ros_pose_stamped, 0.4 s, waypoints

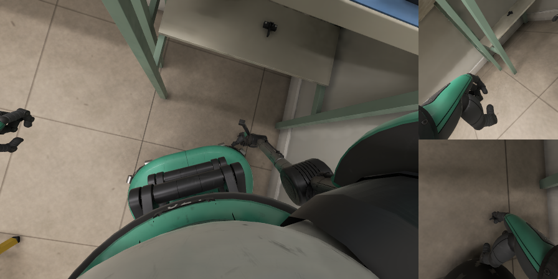R 208 -274 56, -24 57 -79, 32 -72 -62, 82, tips 17 28 107, 25 130 111, 4 119 123, -9 40 66, -21 39 60. L 379 368 480, 0 0 -100, -77 64 -1, 16, tips 17 -25 106, 17 -69 108, 7 -44 74, -10 -40 66, -21 -39 59. Base. Head -15 59. Camera 262 -17 943, -1 -13 -99, -22 -97 13
right_pose: {position: {x: 0.2080, y: -0.2745, z: 0.0561}, orientation: {x: -0.925, y: -0.195, z: 0.060, w: 0.320}}
right_gripper: {position: 0.0821}
right_thumb: {thumb_x: 0.0175, thumb_y: 0.0275, thumb_z: 0.1066}
right_index: {index_x: 0.0251, index_y: 0.1301, index_z: 0.1106}
right_middle: {middle_x: 0.0036, middle_y: 0.1191, middle_z: 0.1233}
right_ring: {ring_x: -0.0095, ring_y: 0.0398, ring_z: 0.0658}
right_little: {little_x: -0.0214, little_y: 0.0393, little_z: 0.0598}
left_pose: {position: {x: 0.3789, y: 0.3680, z: 0.4796}, orientation: {x: -0.423, y: 0.906, z: -0.002, w: 0.001}}
left_gripper: {position: 0.0157}
left_thumb: {thumb_x: 0.0172, thumb_y: -0.0255, thumb_z: 0.1061}
left_index: {index_x: 0.0170, index_y: -0.0686, index_z: 0.1076}
left_middle: {middle_x: 0.0065, middle_y: -0.0438, middle_z: 0.0740}
left_ring: {ring_x: -0.0099, ring_y: -0.0399, ring_z: 0.0661}
left_little: {little_x: -0.0213, little_y: -0.0392, little_z: 0.0595}
base: {forward: 0.0000, left: 0.0000, turn_left: 0.000}
head: {pan: -0.262, tilt: 1.025}

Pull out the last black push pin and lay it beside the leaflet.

right_pose: {position: {x: 0.2080, y: -0.2745, z: 0.0578}, orientation: {x: -0.925, y: -0.195, z: 0.061, w: 0.322}}
right_gripper: {position: 0.0826}
right_thumb: {thumb_x: 0.0168, thumb_y: 0.0281, thumb_z: 0.1067}
right_index: {index_x: 0.0236, index_y: 0.1286, index_z: 0.1126}
right_middle: {middle_x: 0.0057, middle_y: 0.1241, middle_z: 0.1212}
right_ring: {ring_x: -0.0095, ring_y: 0.0397, ring_z: 0.0657}
right_little: {little_x: -0.0213, little_y: 0.0393, little_z: 0.0599}
left_pose: {position: {x: 0.3790, y: 0.3679, z: 0.4797}, orientation: {x: -0.423, y: 0.906, z: -0.002, w: 0.001}}
left_gripper: {position: 0.0156}
left_thumb: {thumb_x: 0.0171, thumb_y: -0.0257, thumb_z: 0.1061}
left_index: {index_x: 0.0170, index_y: -0.0685, index_z: 0.1076}
left_middle: {middle_x: 0.0065, middle_y: -0.0438, middle_z: 0.0734}
left_ring: {ring_x: -0.0100, ring_y: -0.0398, ring_z: 0.0661}
left_little: {little_x: -0.0210, little_y: -0.0392, little_z: 0.0595}
base: {forward: -0.0001, left: 0.0000, turn_left: 0.000}
